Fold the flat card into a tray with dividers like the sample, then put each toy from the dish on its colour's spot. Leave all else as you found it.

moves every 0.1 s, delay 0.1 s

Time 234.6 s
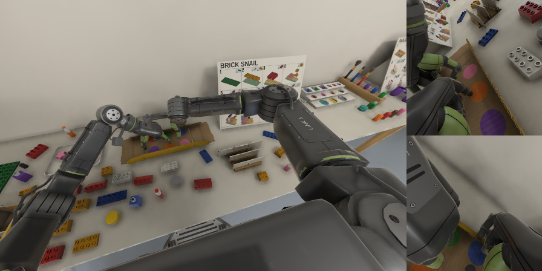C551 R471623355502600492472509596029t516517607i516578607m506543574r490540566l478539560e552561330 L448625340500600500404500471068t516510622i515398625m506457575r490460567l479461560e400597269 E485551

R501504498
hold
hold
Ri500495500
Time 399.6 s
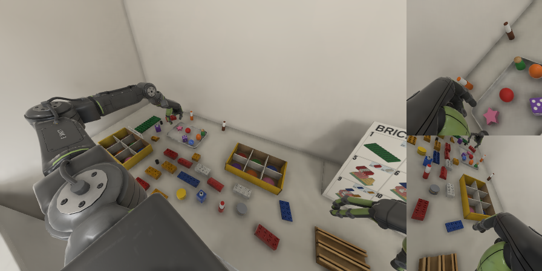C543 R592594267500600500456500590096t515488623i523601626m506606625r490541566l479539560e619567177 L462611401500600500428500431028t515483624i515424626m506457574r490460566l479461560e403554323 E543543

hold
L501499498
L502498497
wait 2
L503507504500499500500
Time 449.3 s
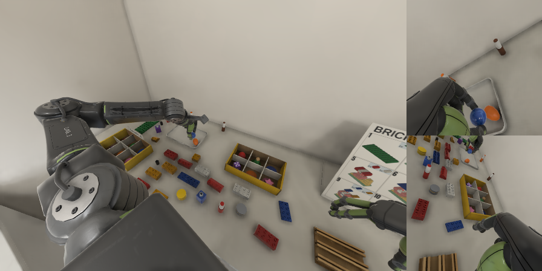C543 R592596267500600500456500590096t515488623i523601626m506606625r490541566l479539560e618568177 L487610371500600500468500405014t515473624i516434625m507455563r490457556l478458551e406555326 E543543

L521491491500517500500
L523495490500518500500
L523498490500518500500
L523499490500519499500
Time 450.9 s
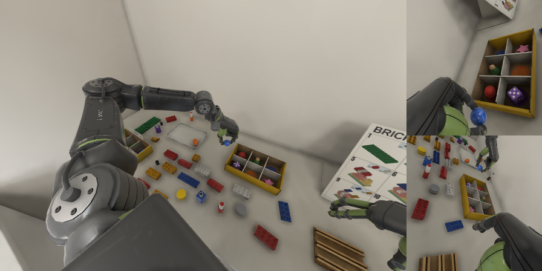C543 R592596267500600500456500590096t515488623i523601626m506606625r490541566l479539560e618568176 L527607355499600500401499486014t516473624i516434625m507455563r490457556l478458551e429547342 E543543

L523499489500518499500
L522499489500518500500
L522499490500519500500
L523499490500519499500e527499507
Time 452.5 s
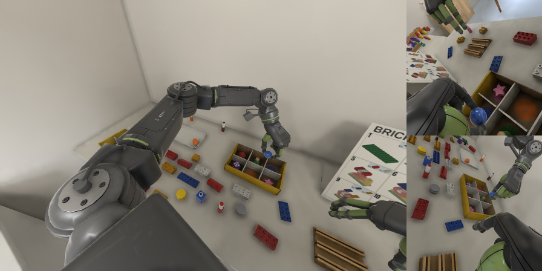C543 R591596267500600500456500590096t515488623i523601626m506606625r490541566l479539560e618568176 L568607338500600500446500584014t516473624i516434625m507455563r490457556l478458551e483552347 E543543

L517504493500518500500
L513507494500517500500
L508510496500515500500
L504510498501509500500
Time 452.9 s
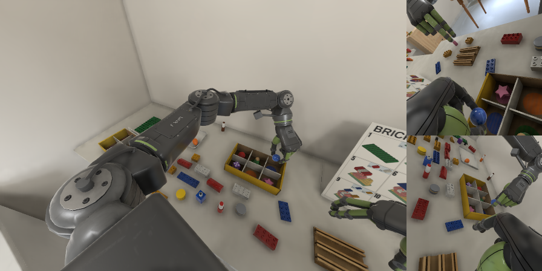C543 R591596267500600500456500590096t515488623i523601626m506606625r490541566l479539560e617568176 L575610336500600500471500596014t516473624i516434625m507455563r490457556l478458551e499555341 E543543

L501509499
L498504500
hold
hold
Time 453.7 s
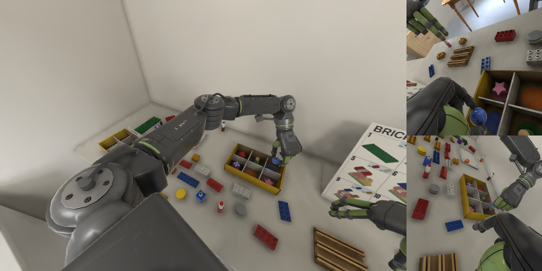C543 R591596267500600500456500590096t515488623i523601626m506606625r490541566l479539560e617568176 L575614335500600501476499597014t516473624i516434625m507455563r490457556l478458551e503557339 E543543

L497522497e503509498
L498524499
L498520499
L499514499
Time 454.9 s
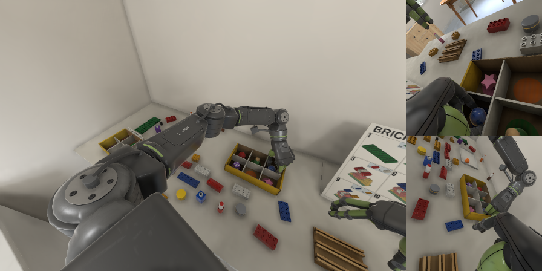C543 R591596267500600500456500590096t515488623i523601626m506606625r490541566l479539560e618568176 L575627334501600500476500597014t516473624i515433625m507455563r490457556l478458550e504564337 E543543

L499493500t500503500i500497500
L498487500i500498500
L498481500
L498477500i500499500m500501505r500502503l500502504
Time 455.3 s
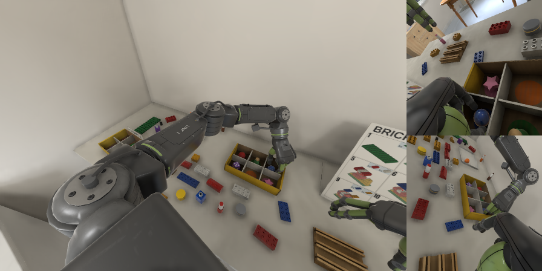C543 R591596267500600500456500590096t515488623i523601626m506606625r490541566l479539560e617568176 L575622334500600500476500597018t516476624i515430625m507455563r490457556l478458550e503562338 E543543

L498475500m500502507r500501503l500501503
L493476503m500501509r500502506l501502506e495486505
L486479506t500506500i500494500m500500506r500501503l501501502e487487508
L475482512500493500500m500500502r500500502l501502503e471488516
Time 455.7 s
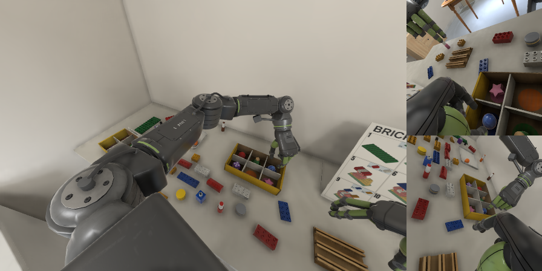C543 R591596267500600500456500590096t515488623i523601626m506606625r490541566l479539560e617568176 L573613335500600500476500597018t516477624i515429625m507457571r490459561l478460555e501557340 E543543

L465485516499486500500m500500502r500500502l501501503
L459492519499483500500m500500502
L458497520500483500500r500500502
L457499520500482500500r500500502e446497510
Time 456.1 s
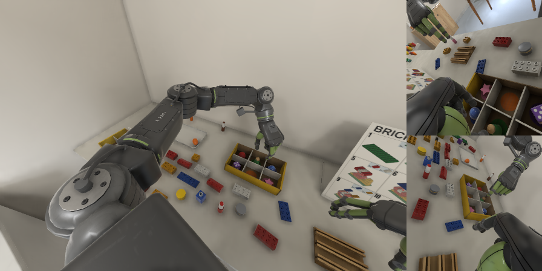C543 R591595267500600500456500590096t515488623i523601626m506606625r490541566l479539560e618568176 L558608343500600500457500590027t515482624i515424625m507457574r490459563l479462558e483553347 E543543

L457499520500482500500l500499501e446496505
L458499520500482500500e449497501
L458500520500482500500r500501501e452499498
L458499520500482500500e451500494
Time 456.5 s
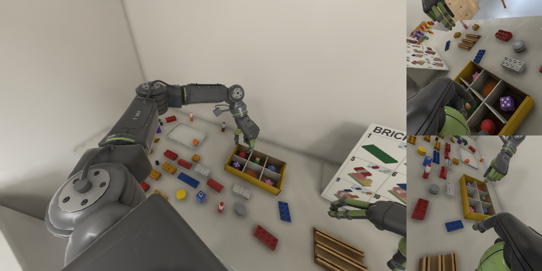C543 R591596267500600500456500590096t515488623i523601626m506606625r490541566l479539560e618568176 L540609352501600500434500575027t516483624i515424625m507457574r490459565l479461559e459553350 E543543

L458499520500482500500r500501501e454499491
L458499520500482500500e457499489
L458499520500482500500e459501487
L458499520500482501500e463500485
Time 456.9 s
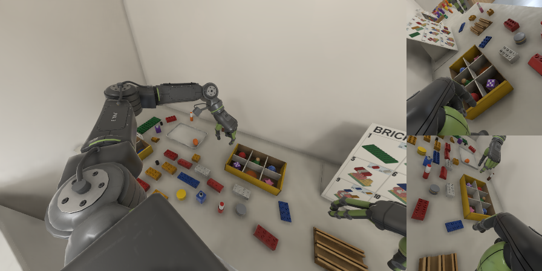C543 R592596267500600500456500590096t515488623i523601626m506606625r490541566l479539560e618568176 L522609361501600500416501554027t516483624i515424625m507457574r490460566l479461559e438552346 E543543

L458499520500482501500
L458499520500482500500
L459499519500482500500
L461500518500482500500
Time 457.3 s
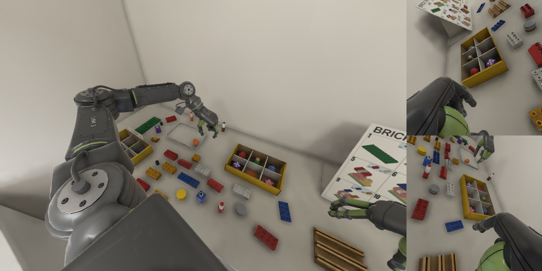C543 R592596267500600500456500590096t515488623i523601626m506606625r490541566l479539560e618568176 L503609370501600500404501528027t516483624i515424625m507457574r490460566l479461559e422553339 E543543

L464501517500483500500
L472507512500486501500
L482511508500490501500
L492508503
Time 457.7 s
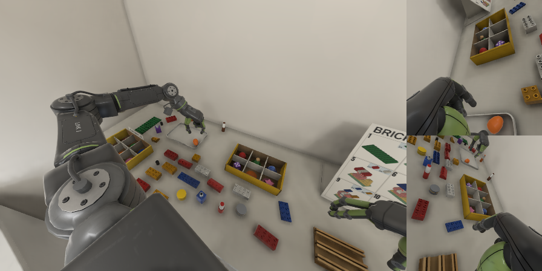C543 R592596267500600500456500590096t515488623i523601626m506606625r490541566l479539560e618568176 L489612377500600499400500505027t516483624i515424625m507457574r490460566l479461559e412554332 E543543

L499502500501499500500
hold
L500499499
L500500499
L502507495
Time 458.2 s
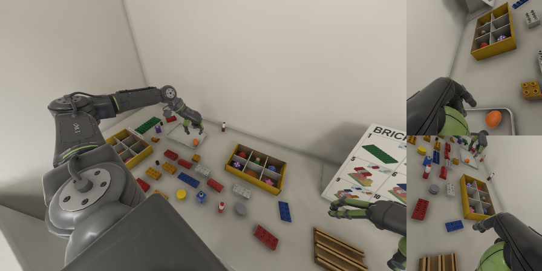C543 R592596267500600500456500590096t515488623i523601626m506606625r490541566l479539560e618568176 L488613378500600500400500503027t516483624i515424625m507457574r490460566l479461559e410554331 E543543

L504515492
L504520493
L502522495500501500500
L501519497
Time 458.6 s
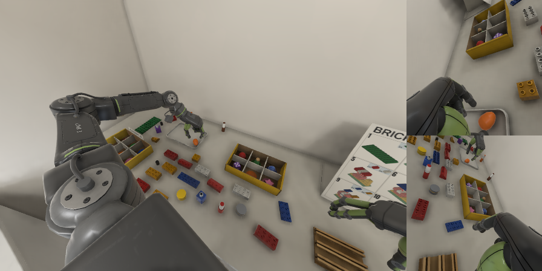C543 R592596267500600500456500590096t515488623i523601626m506606625r490541566l479539560e618568176 L489619376500600500400500503027t516483624i515424625m507457574r490460566l479461559e411555331 E543543

L500514499
L500507499
L500502499
hold
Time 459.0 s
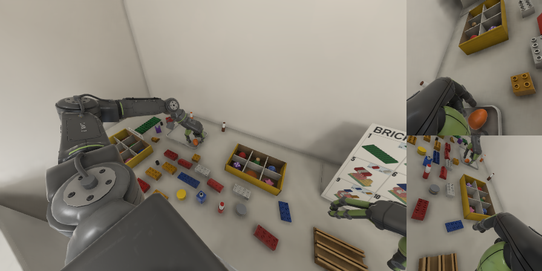C543 R592596267500600500456500590096t515488623i523601626m506606625r490541566l479539560e618568176 L489626375500600500400500504027t516483624i515424625m507457574r490460566l479461559e412555332 E543543

hold
Lt500495500
hold
hold
Lt499496500
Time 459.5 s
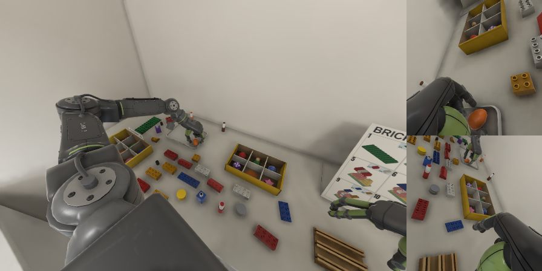C543 R592596267500600500456500590096t515488623i523601626m506606625r490541566l479539560e618568176 L489626375500600500400500504023t516479624i515424625m507457574r490460566l479461559e412555332 E543543

Lt499496500
hold
Lt500496500
Lt500496500
hold
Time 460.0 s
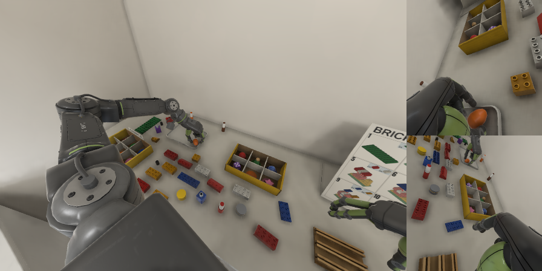C543 R592596267500600500456500590096t515488623i523601626m506606625r490541566l479539560e618568176 L489626375500600500400500504019t515474624i515424625m507457574r490460566l479461559e412555332 E543543

Lt500496500
hold
Lt500497500
Lt500497500
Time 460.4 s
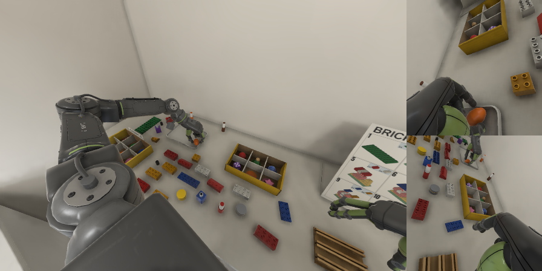C543 R592596267500600500456500590096t515488623i523601626m506606625r490541566l479539560e618568176 L489626375500600500400500504014t515470624i515424625m507457574r490460566l479461559e412555332 E543543

Lt500497500
Lt500497500
Lt500497500
Lt500497500
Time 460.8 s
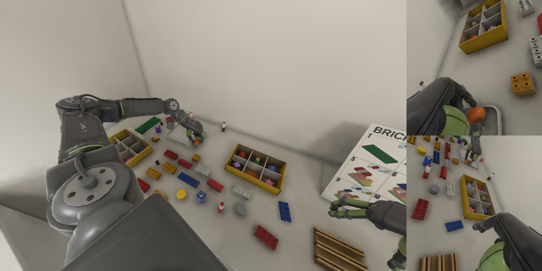C543 R592596267500600500456500590096t515488623i523601626m506606625r490541566l479539560e618568176 L489626375500600500400500504011t515466624i515424625m507457574r490460566l479461559e412555332 E543543

Lt500496500
Lt500496500
Lt500498499i500504500
Lt501494498i501509499m500500498r500499498l500500498
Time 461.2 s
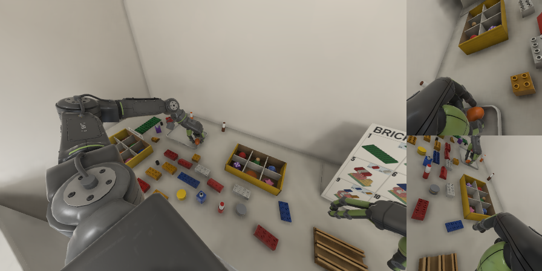C543 R592596267500600500456500590096t515488623i523601626m506606625r490541566l479539560e618568176 L489626375500600500400500504008t515463625i515424625m507457574r490460566l479461559e412555332 E543543

Lt501491496i501513498m500500497r500500497l501500497
Lt501494498i501508499m500500497
Lt500496499i500505499m500500497r500500497l501500497
Lm500500497r500500497
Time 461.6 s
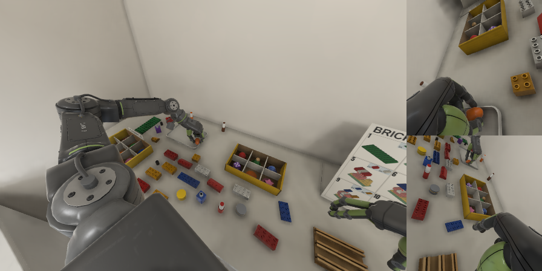C543 R592596267500600500456500590096t515488623i523601626m506606625r490541566l479539560e618568176 L489626375500600500400500504004t516461623i515427625m507457572r490460563l479461557e412555332 E543543

Li500506499m500500497l500500498
Lt500495498m500500497r500500497l500499498
L500498499t501494498i501506499m500500497
L500492499m500500497r500499498l500499498
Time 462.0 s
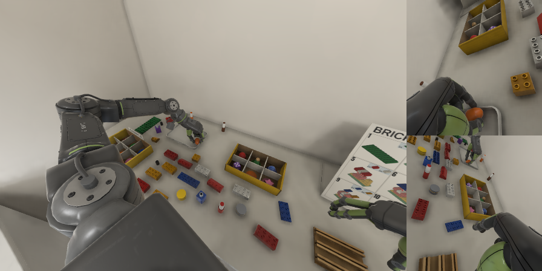C543 R592596267500600500456500590096t515488623i523601626m506606625r490541566l479539560e618568176 L489626375500600500400500504005t515462624i515427625m507457568r490460560l479460554e412555332 E543543

L501485499t501494498r500499498
L502478498i501507499m500499498
L505472495t500493498r500499499l500499499
L513466490500498500500m500499498r500499499l500499499
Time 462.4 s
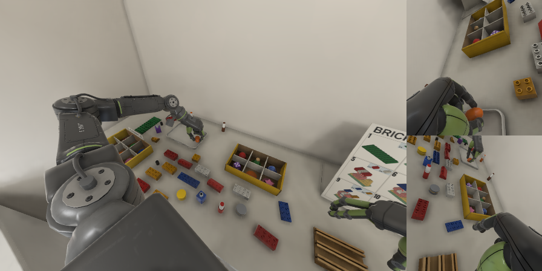C543 R592596267500600500456500590096t515488623i523601626m506606625r490541566l479539560e618568176 L490621375500600500400500504004t515461624i515428625m507457565r490459558l479459552e411555331 E543543

L520464484500497500500l500499499
L529475477500496500500t501493498m500499499r499499499
L537488471500496500500i500508499
Re500501500 L541496468500496500500t501492498r499499499e515496512
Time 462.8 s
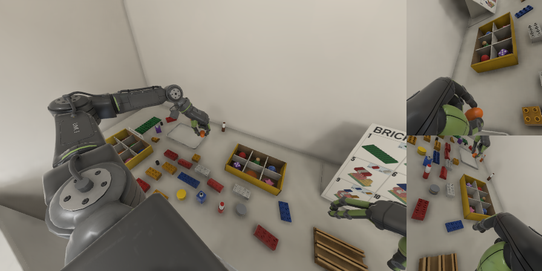C543 R592596267500600500456500590096t515488623i523601626m506606625r490541566l479539560e618568176 L498608368500600500400500499005t515461624i516428625m507455563r490458557l478458551e411554331 E543543

L542499467500495500500r500499499
L541499468500495500500t501491497i501509498
L540499468499495500500t501490497i501510498
L541499468500495499500
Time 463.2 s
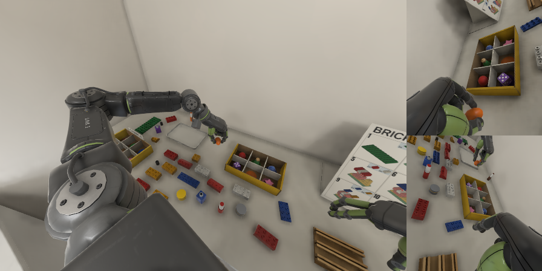C543 R592596267500600500456500590096t515488623i523601626m506606625r490541566l479539560e618568176 L516607355500600500400500493005t515461624i515428625m507455563r490457556l478458551e420552338 E543543

L541499468500495499500
L540499468500494500500e542493517
L540499468500494500500i502510498
L538500469500495499500t502489496i502511498
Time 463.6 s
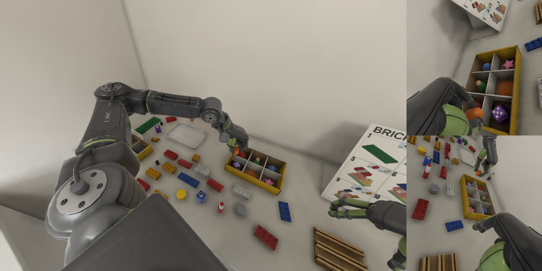C543 R592596267500600500456500590096t515488623i523601626m506606625r490541566l479539560e618568176 L534607341500600500401500485004t515461624i515428625m507455563r490457556l478458551e436550345 E543543

L534504472499495499500
L524511480500496500500
L513516489500497500500
L504511496
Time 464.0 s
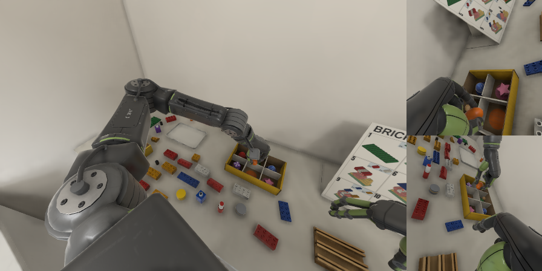C543 R591596267500600500456500590096t515488623i523601626m506606625r490541566l479539560e618568177 L549609329500600500402500479004t516461624i515428625m507455563r490457556l478458551e454550350 E543543

L500503499
hold
hold
hold
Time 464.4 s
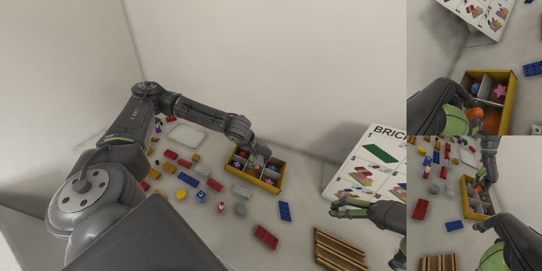C543 R591596267500600500456500590096t515488623i523601626m506606625r490541566l479539560e618568177 L551612328500600500403500477004t516461624i515428625m507455563r490457556l478458551e456552350 E543543

hold
hold
L498499500
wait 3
L500509500
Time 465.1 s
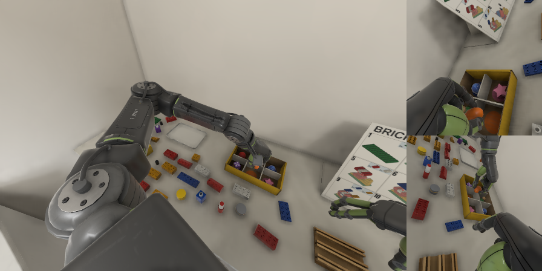C543 R591596267500600500456500590096t515488623i523601626m506606625r490541566l479539560e618568176 L550612328500600500403500477004t516461624i515428625m507455563r490457556l478458551e455552350 E543543

L501520500
L500525500
L500524499e503511500
L499520499e502508500
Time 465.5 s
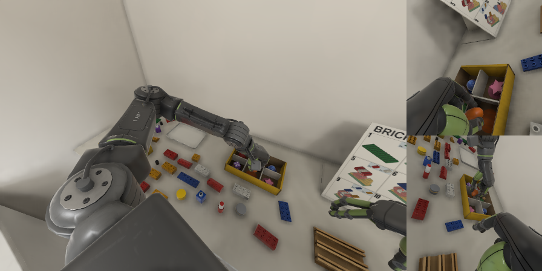C543 R591596267500600500456500590096t515488623i523601626m506606625r490541566l479539560e618568177 L551619329500600500403500477004t516461624i515428625m507455563r490457556l478458551e456556350 E543543

L499514499e501506500
L499507500
hold
hold
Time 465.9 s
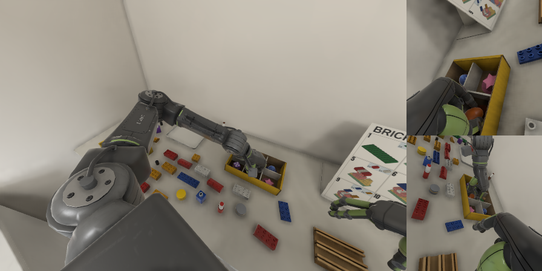C543 R591596267500600500456500590096t515488623i523601626m506606625r490541566l479539560e618568176 L551626329500600500403500477004t516461624i515428625m507455563r490457556l478458551e457559350 E543543

hold
Lt500495498i500506499
L499499500t499500500i500500501
L499497500t500502500i500498500
L499494500t500504500i500496500
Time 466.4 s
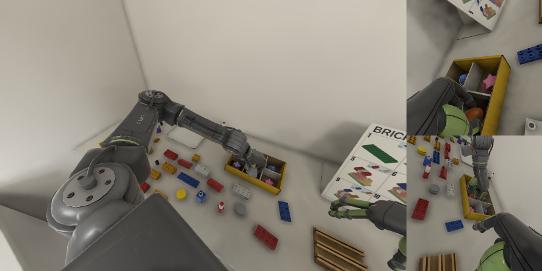C543 R592596267500600500456500590096t515488623i523601626m506606625r490541566l479539560e618568177 L551626329500600500403500477005t516461624i515428626m507455563r490457556l478458551e457559350 E543543

L499487500t500516500i500491499m500501503r500501502l500501501
L499481499t500518500i500492500m500501507r500500504l500500503
L499477499i500498500m500502507r500501504l500501504
L499476499i500505500m500501507r500502506
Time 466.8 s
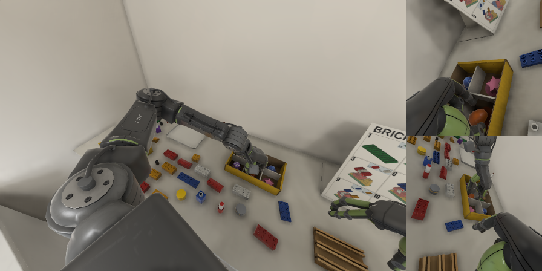C543 R591596267500600500456500590096t515488623i523601626m506606625r490541566l479539560e618568176 L551622329500600500403500477021t516474624i515420625m507456566r490458558l478459552e457557350 E543543

L500476500i500507500m500500505r500502505l501502505
L499477501t500508500i500497500r500501504l501502503
L494475504t500520500i500482500l501501503
L487472508t500525500i500474499r500500502e485485497
